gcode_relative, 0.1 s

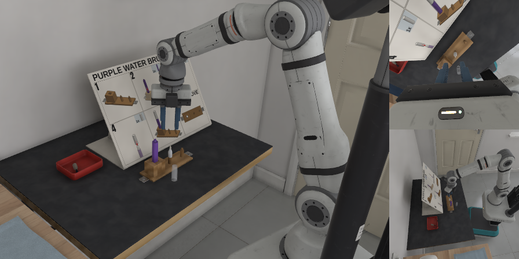R 544 121 142, 0 1 -100, -48 -88 -1, 28. Camera -350 674 709, 71 -51 -48, -56 -83 5

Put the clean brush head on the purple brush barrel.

G91 G1 X0.0 Y-0.3 Z-10.5
